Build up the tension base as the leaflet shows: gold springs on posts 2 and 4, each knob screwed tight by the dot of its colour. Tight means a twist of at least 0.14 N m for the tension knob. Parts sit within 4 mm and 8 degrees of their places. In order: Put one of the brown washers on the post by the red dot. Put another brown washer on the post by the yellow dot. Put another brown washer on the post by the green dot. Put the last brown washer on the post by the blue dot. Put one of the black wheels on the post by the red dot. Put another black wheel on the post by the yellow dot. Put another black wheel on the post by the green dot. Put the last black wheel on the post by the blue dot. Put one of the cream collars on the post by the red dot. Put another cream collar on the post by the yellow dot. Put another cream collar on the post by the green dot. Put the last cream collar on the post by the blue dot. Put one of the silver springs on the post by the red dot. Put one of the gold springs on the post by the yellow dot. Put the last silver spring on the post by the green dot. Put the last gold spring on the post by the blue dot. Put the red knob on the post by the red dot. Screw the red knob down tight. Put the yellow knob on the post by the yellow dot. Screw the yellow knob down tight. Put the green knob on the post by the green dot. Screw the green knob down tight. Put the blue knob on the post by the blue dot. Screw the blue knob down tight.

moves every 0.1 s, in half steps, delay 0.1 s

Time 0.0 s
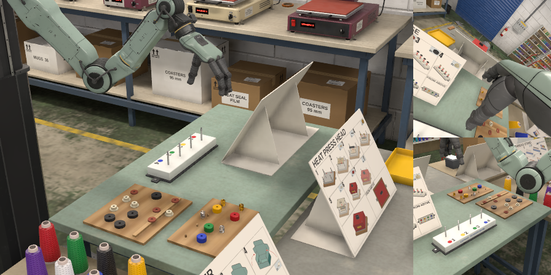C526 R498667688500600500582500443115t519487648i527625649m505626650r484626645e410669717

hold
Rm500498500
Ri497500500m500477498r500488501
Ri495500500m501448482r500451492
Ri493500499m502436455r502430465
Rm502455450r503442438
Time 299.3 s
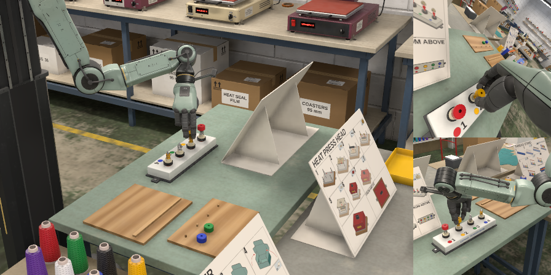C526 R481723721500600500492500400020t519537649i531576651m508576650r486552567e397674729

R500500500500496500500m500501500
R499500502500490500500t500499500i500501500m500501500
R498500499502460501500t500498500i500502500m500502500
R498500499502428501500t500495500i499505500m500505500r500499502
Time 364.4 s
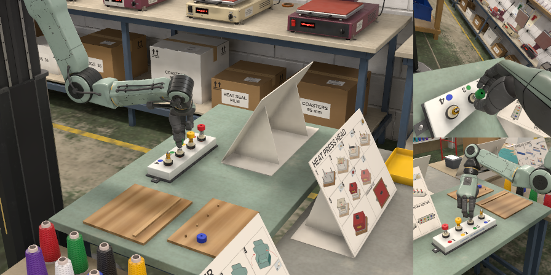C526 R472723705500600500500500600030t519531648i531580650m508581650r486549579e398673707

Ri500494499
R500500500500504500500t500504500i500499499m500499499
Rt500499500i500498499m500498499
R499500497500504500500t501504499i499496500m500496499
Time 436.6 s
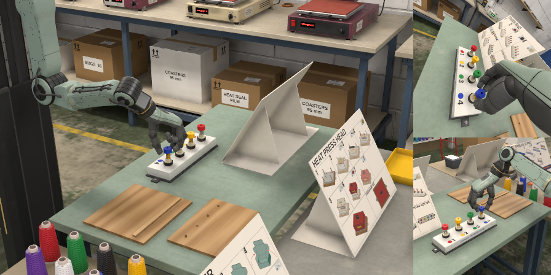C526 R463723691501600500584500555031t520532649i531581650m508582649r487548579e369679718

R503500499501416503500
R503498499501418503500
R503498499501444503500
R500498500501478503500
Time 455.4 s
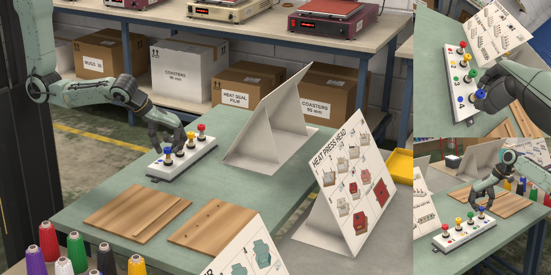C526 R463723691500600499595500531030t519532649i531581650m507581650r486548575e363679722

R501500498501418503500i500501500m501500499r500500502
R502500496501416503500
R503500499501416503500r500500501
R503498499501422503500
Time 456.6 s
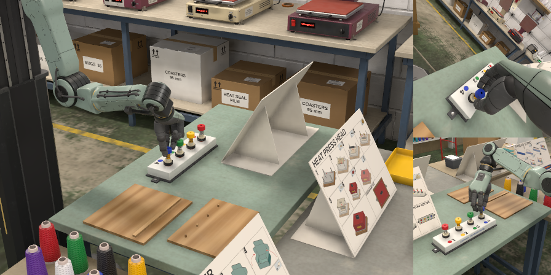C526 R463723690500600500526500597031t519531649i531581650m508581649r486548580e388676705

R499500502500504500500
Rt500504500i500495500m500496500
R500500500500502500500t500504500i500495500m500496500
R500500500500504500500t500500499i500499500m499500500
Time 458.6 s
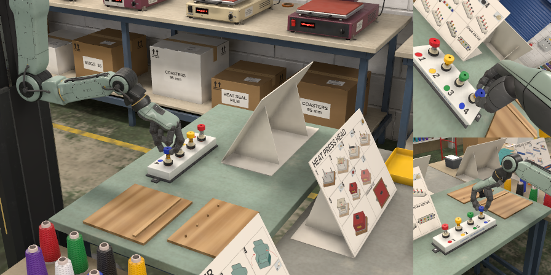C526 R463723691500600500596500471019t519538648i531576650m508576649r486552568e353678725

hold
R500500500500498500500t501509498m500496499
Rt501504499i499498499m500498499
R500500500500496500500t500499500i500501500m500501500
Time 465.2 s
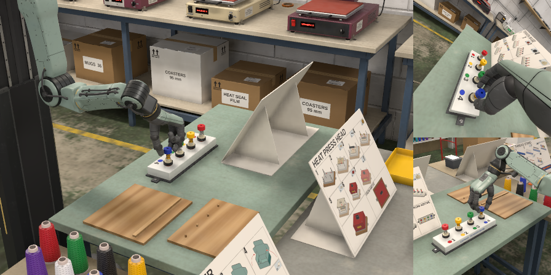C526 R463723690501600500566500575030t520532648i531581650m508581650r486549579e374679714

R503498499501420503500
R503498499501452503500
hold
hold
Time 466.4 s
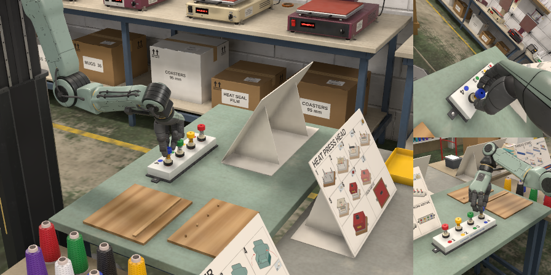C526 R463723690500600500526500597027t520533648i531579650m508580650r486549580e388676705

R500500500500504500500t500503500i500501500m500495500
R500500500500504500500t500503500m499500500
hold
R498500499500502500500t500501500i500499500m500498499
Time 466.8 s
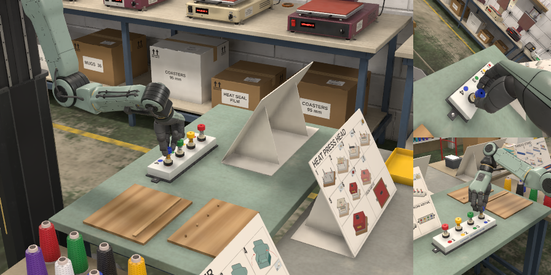C526 R463723691500600500529500596023t520536648i531578650m508577650r486549580e388676706

R500500500500510500500t500504499i499496500m500495499r500500498
R500500500500538500500r500500496
R497500501500568500500
R497500501500582500500t501505498r500500497
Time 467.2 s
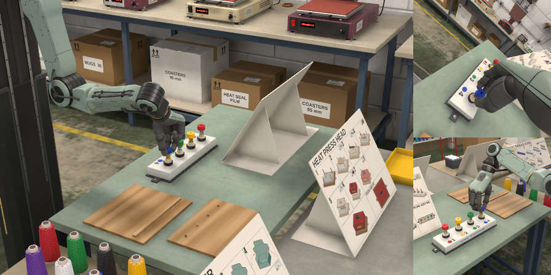C526 R463723690499600500548500588020t520537648i531577650m508576650r486549577e384677708

R497500501498582499500t501507498i500497499m500496498r500500497
R497500501498580499500t501508498m500495498r500500497
R497500501498578499500t501509498i499495499m500494498r500501497
R497500501499570497500t502510498m500494498r500501497
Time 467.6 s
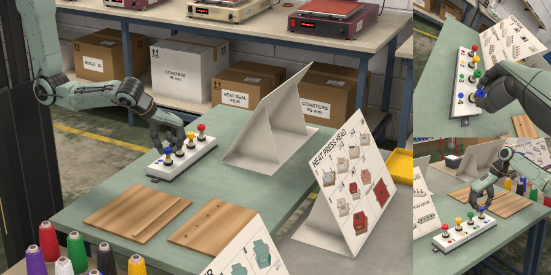C526 R463723691499600500590501543020t519538648i531577650m508576650r486549573e369679718

R499500502499564497500t502511497i499494498m500493497r500501497
R499500502498560499500r500501497
R499500502498556499500r500501497
R499498502500554500500
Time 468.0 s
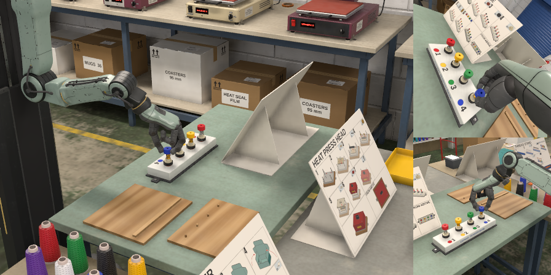C526 R463723691500600500600500496019t520538648i531576650m508576650r486551569e357679724

R499498502500550500500
R499498502498534499500
hold
hold
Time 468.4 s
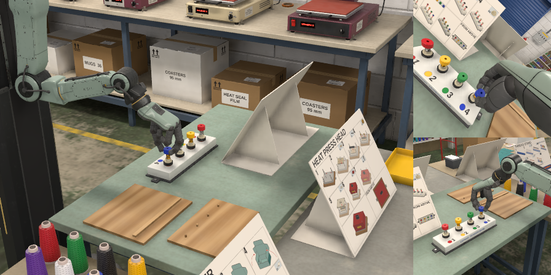C526 R463723691500600500594500466019t520538648i531576650m508576650r486551568e352678725

Rt501507498i499496499m499495498r500501500
R500500500500498500500t500503499i500498499m500498499
R500500500500496500500t500499500i500501500m501500500r500499500
R499498502500496500500m500501500r500499500
R499500502500496500500i500501500m500501500
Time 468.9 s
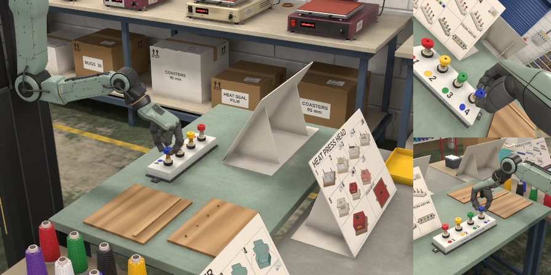C526 R463723691500600500595500467021t520537648i531577649m508576650r486551568e352678725

R500500500500494500500t500499500i500501500m500501500
R500500500500476500500t500498500i500502500m500502500
R500500500500456500500t500497500i500503500m500503500
R499500497500448500500i500501500
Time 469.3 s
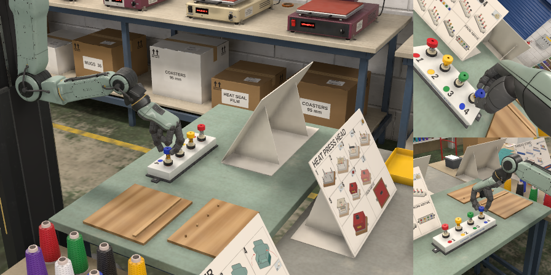C526 R463723691500600500597500476024t520535648i531579650m508578650r486551568e353678725

R499500497500444500500m500502500r500500501
R501500498500440500500t500499500i499500500r500499506
R501500498501438503500t500498500i500501500r500497507
R501500498501430503500r500498508
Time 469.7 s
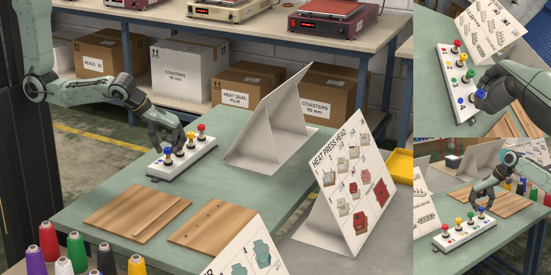C526 R462723691500600500598500519028t519533648i531580650m508581650r486550570e360679723

R501500498500422500500r500499506
R502500496502418501500
R502500496501418503500r500500502
R503500499501416503500t500500501
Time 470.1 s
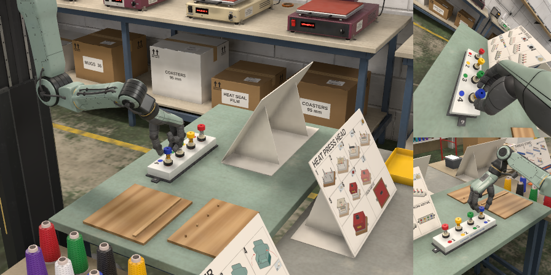C526 R463723691501600500572500570030t519532648i531581650m508581650r486548578e374679714

R502500501501422503500
R502498501501452503500
hold
R497500501499498502500
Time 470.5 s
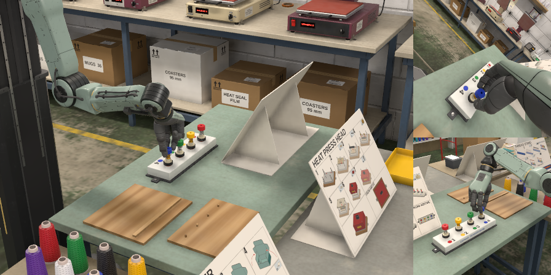C526 R463723690501600500527500596031t519531649i531581650m508581650r486548579e388676706

R498498499
Rt500503500i500499501m500498500
R503500499500502500500t500506500i500496501m500495500
Rt500506500i500495500m500495500
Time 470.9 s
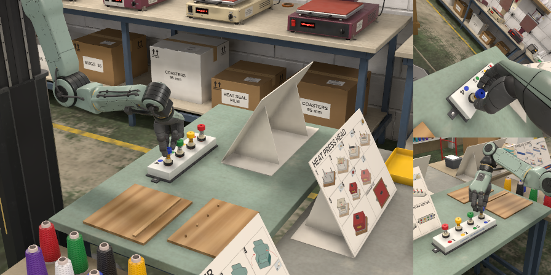C526 R463723690500600500526500597030t519532649i531581650m508581650r486548579e388676705

R499500502500504500500t500506500i500493500m500494500
R497500501t500503500i500497500m500499500
R498500499500502500500t501505498i499496499m500498499
R498502499500504500500t502510497i499495498m500496498r500501497
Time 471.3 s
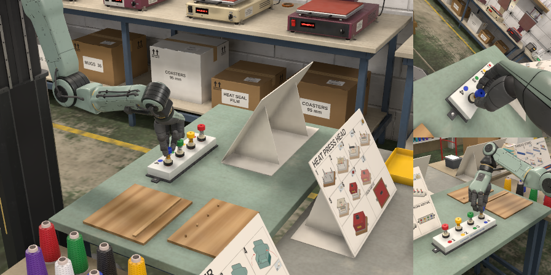C526 R463723691500600500528500596021t519537650i531576651m508576651r486548579e388676706

Rt502514496i499493497m499493497r500500496
R500500500500508500500t502513496
R500500500500538500500r500500497
R497500501500568500500r500500497
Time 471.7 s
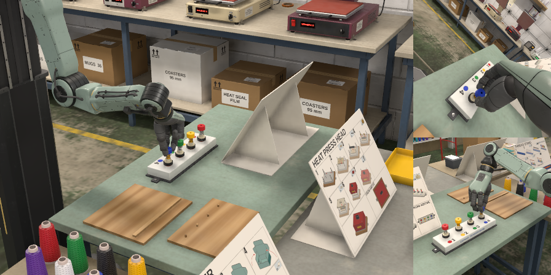C526 R463723690500600500532500595019t519538649i531576650m508576650r486548576e387676706

R497498501500582500500m500495498r500501497
R497498501500584500500r500501497
R499500502498580499500
R499500502499576497500i498493498m500494498r500501497
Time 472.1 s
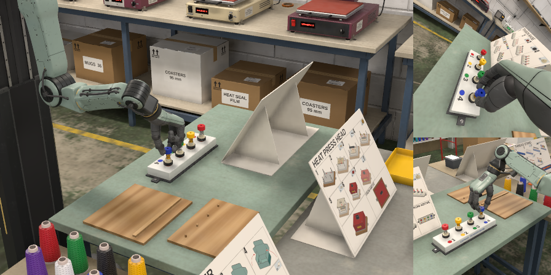C526 R463723690499600500578501562018t519538648i532576650m508576650r486549572e373679715

R499498502499570497500
R499498502498564499500
R499498502498560499500r500501498
R499498502498556499500
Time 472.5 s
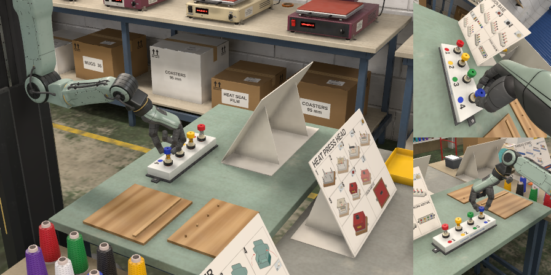C526 R463723691499600501599501513019t519538648i531576650m508576650r486550569e360679723

R499498502498554499500
R499498502498552499500
R500498500498534499500
hold
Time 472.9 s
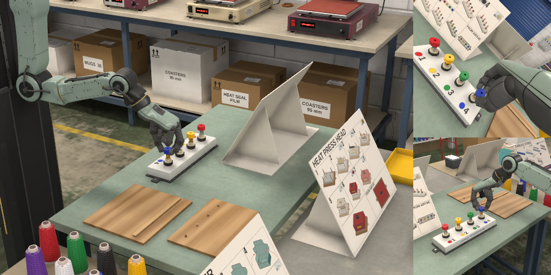C526 R462723691500600500596500471019t519538648i531576650m508576650r486551567e353678725

R500498500500502500500
hold
Rt502510497i499494498m500495498r500501500
R500498500500498500500t501504499i500497499m500498499
Rt500499500i500501500m500501500r500499500
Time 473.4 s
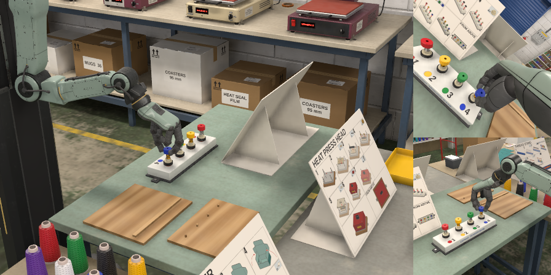C526 R463723691500600500594500466019t519538648i531576650m508576650r486551567e352678725

R500500500500498500500r500499500
R500500500500496500500m500501500
R500500500500496500500t500499500i500501500m500501500
R500500500500496500500t500498500i500503500m500503500
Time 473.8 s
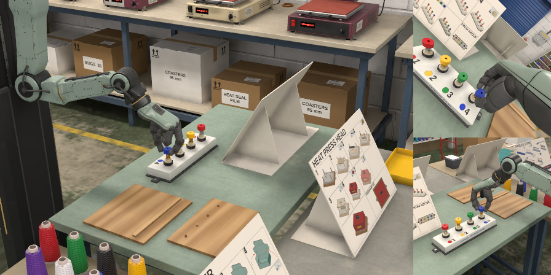C526 R463723691500600500595500468022t519536648i531578650m508577650r486551567e352678725

R500500500500480500500t500496500i500504500m500504500
R500500500500460500500t500497500i500503500m500503500
R499500497500450500500t500497500i500501500r500499505
R499500497500444500500r500497507
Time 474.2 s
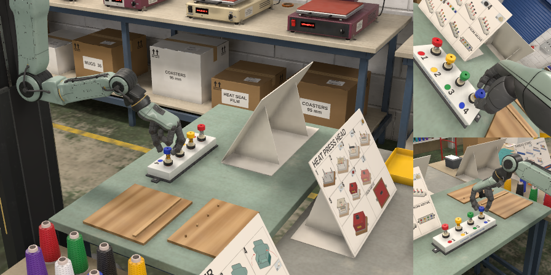C526 R463723691500600500599500484029t519533648i531581650m508581650r486551567e354679725

R501500498500440500500r500498509
R501500498502438501500t501499500r500499507
R501500498502432501500
R501500498499424502500r500500502
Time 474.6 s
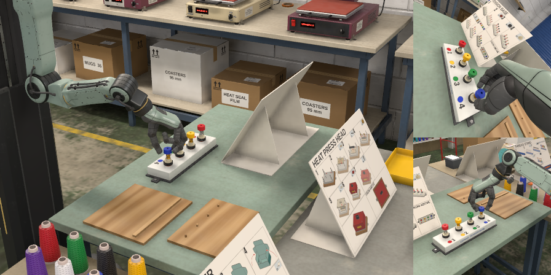C526 R463723691500600500596500528031t519532648i531582650m508581650r486548577e363679722

R501500498499420502500r500500501
R501500498501418503500
R503500499501416503500
R503498499501418503500
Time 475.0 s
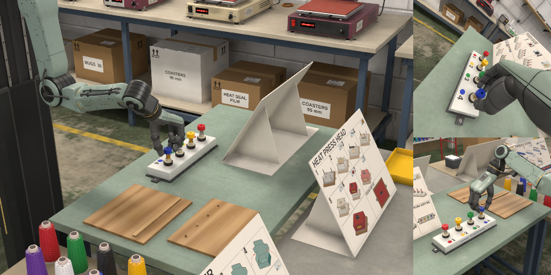C526 R463723691501600499563500578031t520531648i531582650m508581650r486548579e377678712

R503498499501444503500
R500500500501478503500
R497500501
hold
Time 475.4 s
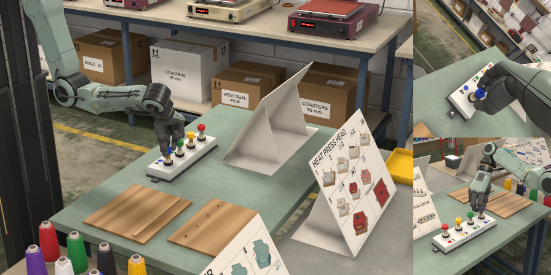C526 R463723690500600500526500597031t520531648i531582650m508581650r486548579e388676706

Ri500499500m500499500
Rt500504500i500495500m500495500
R502500501500502500500
R502500501500504500500t500504500i500495500m500495500
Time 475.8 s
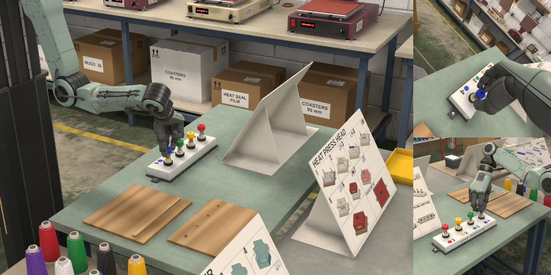C526 R463723690500600500526500597029t520532648i531580650m508580650r486548579e388676705

R500500500500504500500t500504500i500499500m500495500
R498500499500504500500m500499500
Rt500499500i499498499m500499499
R500500500500502500500t500503499i499496499m500496498
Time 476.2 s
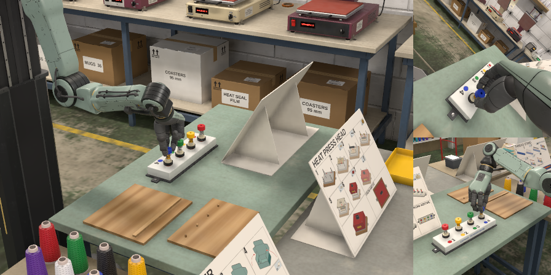C526 R463723691500600500529500596021t520536649i531577650m508576651r486548579e388676706

R500500500500506500500t501508498i499494499m500493498r500501497
R498500499500532500500t501510498i499493499m500493498r500500496
R498500499500564500500t501508498i499495499m500495498
R498500499500580500500t501509498i499494498m500495498r500500497
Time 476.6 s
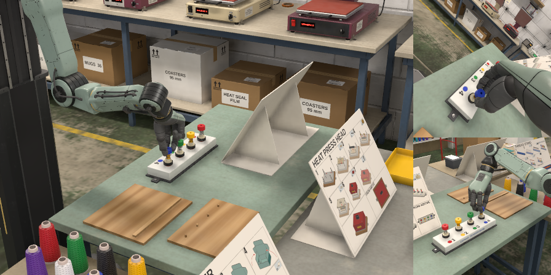C526 R463723691499600500539500592019t520537648i531575650m508575650r486549577e385677707

R496500500498584499500t501510497m500494497r500500497
R497500501498582499500r500501497
R497500501499578497500i499493498m500493497r500501497
R497500501499572497500r500501497
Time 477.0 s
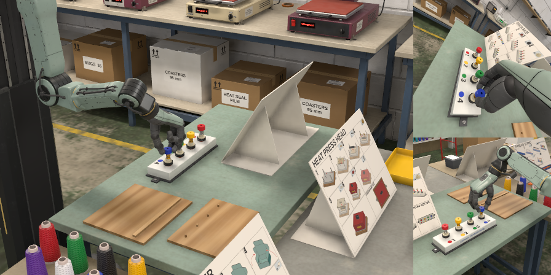C526 R463723691499600500585501552019t519537648i531575650m508575650r486549573e370679717

R497500501498566499500r500501497
R497500501498560499500
R497500501498558499500r500501498
R497498501500554500500
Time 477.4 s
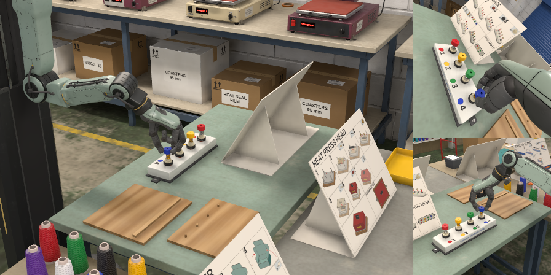C526 R463723691499600500600501504019t519537648i531575650m508575650r486550569e358679724

R499498502500552500500
R499500502498538499500
R497498501498518499500
hold
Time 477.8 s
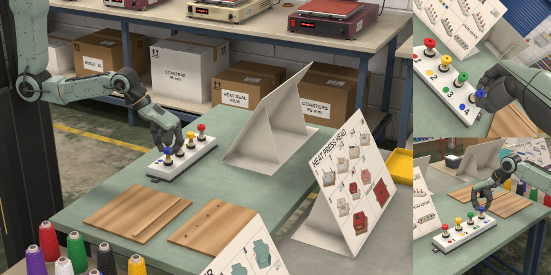C526 R463723691500600500595500468019t519537648i531575650m508575650r486551568e353678725

hold
R498500499500498500500t502507499i499495499m500495499r500501500
R497500501500496500500t501502500i500499500m500499500r500501500
R497500501500496500500t499500500i500501500m500501500r500499500
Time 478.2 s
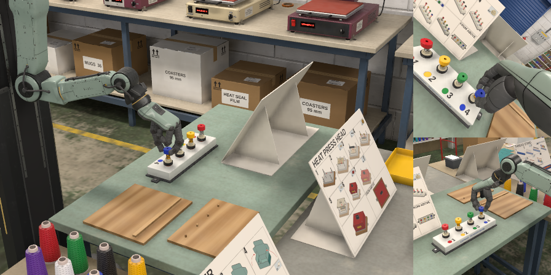C526 R463723691500600500594500466019t519537648i531575650m508575650r486551568e352678725

R500500500500496500500t500499500r500499500
R500500500i500500499m500501499
R500500500500494500500t500499500i500501500
R500500500500476500500t500496500i500503500m500503500
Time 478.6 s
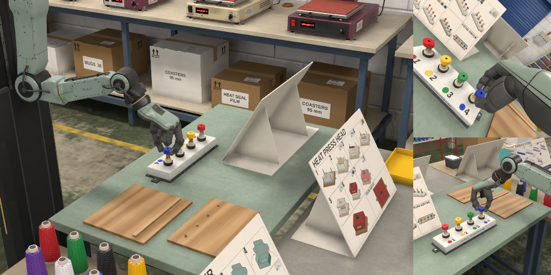C526 R463723691500600500595500468022t519536648i532577650m508577650r486551568e352678725

R500500500500456500500i500504500m500504500
R499500497500448500500t500498500i500502500
R499500497500444500500i500502500r500499502
R501500498500440500500t500499500i499501500r500499506
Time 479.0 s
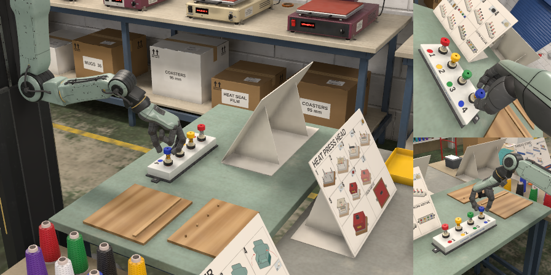C526 R462723691500600500600500496029t519532648i532581650m508581650r486551568e356679725

R501500498502436501500r500498507
R501498498501430503500r500499507
R501500498499424502500r500499506
R503500499502420501500
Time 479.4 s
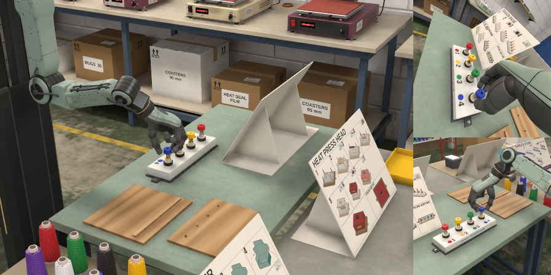C526 R462723691500600500590500544031t519532648i531581650m508582650r486548575e367679719

R504500497501416503500
R504500497501416503500
R503500499501422503500
R500498500501452503500
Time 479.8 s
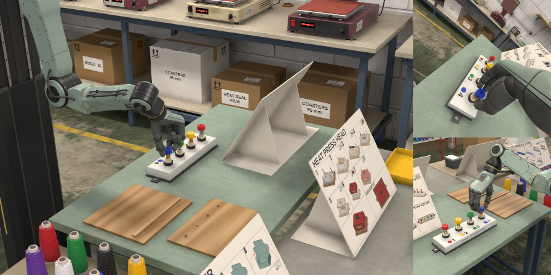C526 R463723690501600499546500589031t519531648i531582650m508582650r486548579e383677709

R499498502501484503500
hold
R500498500500500500500
hold
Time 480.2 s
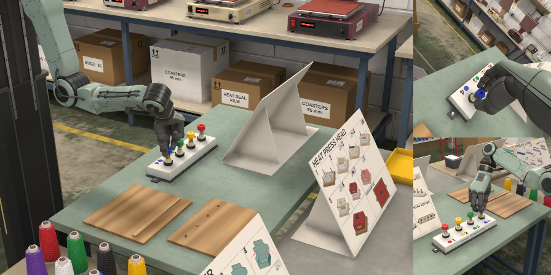C526 R463723691500600500526500597031t519531648i531582650m508582650r486548579e388676705

Rt500501500i500498500m500498500
R500502500500502500500t500504500i500495500m500495500
Ri500495500
R497500501500504500500t500504500i500495500m500495500
